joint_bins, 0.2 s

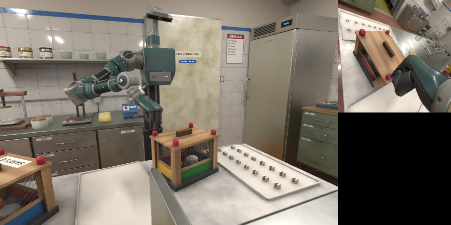R joints 34 54 -42 119 60 -64 4, 477 -122 204, 1 1 -100, 71 71 1, 0, tips 21 44 80, 18 45 123, 6 43 74, -10 40 66, -22 39 60. Torso joints 891. Base. Camera 1166 -285 406, -93 31 -19, 32 95 -2

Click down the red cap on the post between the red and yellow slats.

125 129 127 125 127 133 125 0 128 128 128 128 129 128 128 128 128 128 128 128 128 128 128 128 128 128 128
